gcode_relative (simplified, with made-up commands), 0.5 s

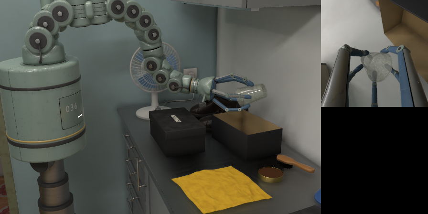R 699 346 202, 99 12 -11, -13 99 -7, 63, tips 0 -37 191, 38 -12 191, 23 32 191, -21 29 191, -41 -13 191. Camera 1011 -1049 608, -42 85 -30, 90 43 -3

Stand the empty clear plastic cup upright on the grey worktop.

G91 G1 X-29.7 Y-57.3 Z3.1 A31.2 B21.3 C1.8 S48.4
M100 (index) 1.0 0.0 -0.9
